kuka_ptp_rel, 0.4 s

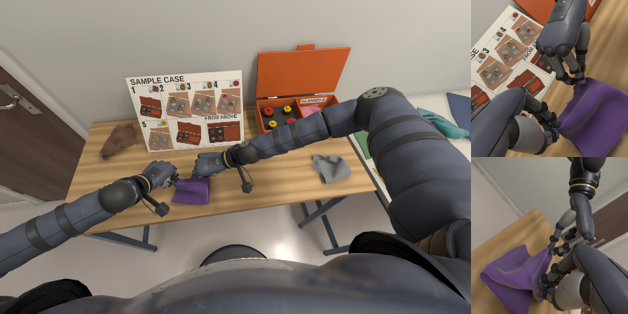R joints 76 25 -120 100 -2 -1 55, 424 70 925, 21 34 -92, -10 94 32, 0, tips 14 38 125, 25 46 124, 6 47 126, -10 43 56, -22 42 50. L joints 21 60 -59 128 13 -47 41, 416 172 935, 18 0 -98, -82 55 -15, 0, tips 15 -39 124, 24 -52 126, 7 -53 125, -10 -40 65, -22 -39 59. Torso joints 828. Base. Head -8 58. Camera 118 -9 1525, 52 -7 -85, -14 -99 0

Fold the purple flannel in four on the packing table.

R: PTP_REL {A1 -1.85, A2 3.63, A3 1.16, A4 10.16, A5 -4.37, A6 -10.20, A7 -3.89}
L: PTP_REL {A1 -6.66, A2 2.25, A3 0.01, A4 5.90, A5 -14.27, A6 -0.77, A7 7.16}
